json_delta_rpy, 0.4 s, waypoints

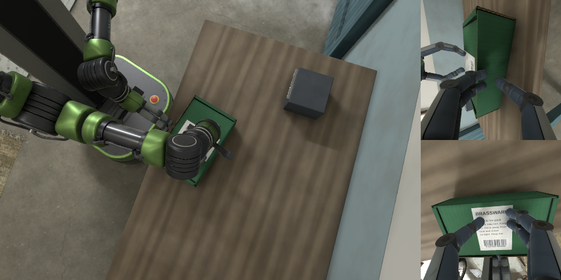R 589 -2 96, 0 5 -100, 4 -100 -4, 38, tips 0 -20 145, 12 35 149, -12 36 150. L 445 -18 60, 89 4 -46, -46 -1 -89, 13, tips 0 15 145, 12 -14 146, -12 -14 146. Base. Camera 695 -127 929, -12 16 -98, 82 57 -1

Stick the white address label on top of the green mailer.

{"right": {"position": {"x": -35.3, "y": -2.5, "z": -11.7}, "rotation": {"roll": -0.4, "pitch": 0.3, "yaw": 0.0}, "grip": 0.16, "thumb": {"thumb_x": 0.0, "thumb_y": 0.7, "thumb_z": 0.3}, "index": {"index_x": 0.0, "index_y": -16.2, "index_z": -2.0}, "middle": {"middle_x": 0.0, "middle_y": -18.7, "middle_z": -3.7}}, "left": {"position": {"x": 9.7, "y": 0.0, "z": -10.6}, "rotation": {"roll": -0.3, "pitch": 0.3, "yaw": -0.1}, "thumb": {"thumb_x": 0.0, "thumb_y": -0.1, "thumb_z": 0.0}, "index": {"index_x": 0.0, "index_y": -0.5, "index_z": -0.1}, "middle": {"middle_x": 0.0, "middle_y": 0.1, "middle_z": 0.3}}, "base": {"forward": 0.1, "left": 0.3, "turn_left": 0.0}}
